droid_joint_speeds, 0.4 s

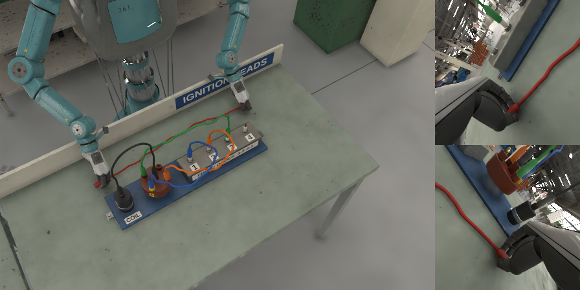R joints 27 47 -47 79 15 -41 38, 515 -394 16, 8 -24 -97, 100 5 7, 15, tips 14 31 125, 21 61 126, 4 60 125. L joints 47 40 -80 86 12 -56 60, 506 257 16, 4 24 -97, -99 10 -1, 10, tips 16 -31 124, 22 -56 124, 5 -57 124. Torso joints 420. Base. Camera 1339 -440 1390, -45 30 -84, 54 84 2

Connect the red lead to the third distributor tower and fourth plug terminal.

[0.00, 0.00, 0.00, 0.00, 0.00, 0.00, 0.00, 1.00, 0.010, 0.090, -0.040, -0.003, -0.051, -0.025, 0.003, -0.031, -0.013, 0.00, 0.00, 0.00, 0.00, 0.00, 0.00, 0.00, 1.00, 0.000, 0.000, 0.000, 0.000, 0.000, 0.000, 0.000, 0.000, 0.000, 0.000, 0.000, 0.000, 0.000]
